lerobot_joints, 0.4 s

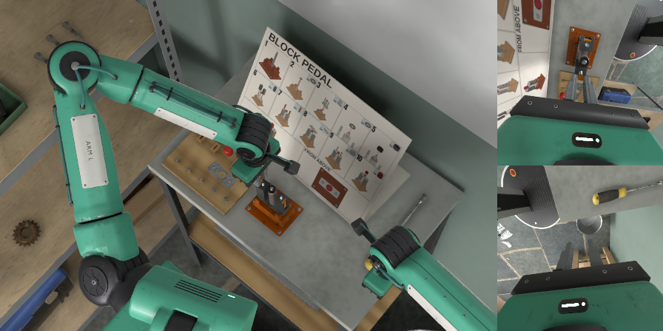R joints 122 41 -110 127 -69 78 -11, 426 -145 203, -1 1 -100, 100 0 -1, 29. L joints -50 133 47 126 107 -65 -23, 455 221 145, -1 -3 -100, -100 -3 1, 13. Torso joints 604. Base. Camera -24 -319 1857, 26 31 -91, 65 -75 -7
{"right_j1.pos": 121.8, "right_j2.pos": 41.4, "right_j3.pos": -109.9, "right_j4.pos": 127.2, "right_j5.pos": -69.2, "right_j6.pos": 77.5, "right_j7.pos": -10.8, "right_grip.pos": 26, "left_j1.pos": -49.5, "left_j2.pos": 133.4, "left_j3.pos": 47.1, "left_j4.pos": 126.4, "left_j5.pos": 107.2, "left_j6.pos": -64.7, "left_j7.pos": -22.8, "left_grip.pos": 12, "t1.pos": 604.1, "forward.pos": 0.0, "left.pos": 0.0, "turn_left.pos": 0.0}

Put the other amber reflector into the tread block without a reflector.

{"right_j1.pos": 121.8, "right_j2.pos": 41.4, "right_j3.pos": -109.9, "right_j4.pos": 127.2, "right_j5.pos": -69.2, "right_j6.pos": 77.5, "right_j7.pos": -10.7, "right_grip.pos": 26, "left_j1.pos": -51.0, "left_j2.pos": 133.9, "left_j3.pos": 46.0, "left_j4.pos": 126.7, "left_j5.pos": 105.0, "left_j6.pos": -62.8, "left_j7.pos": -21.8, "left_grip.pos": 0, "t1.pos": 604.2, "forward.pos": 0.2, "left.pos": 0.1, "turn_left.pos": 0.0}
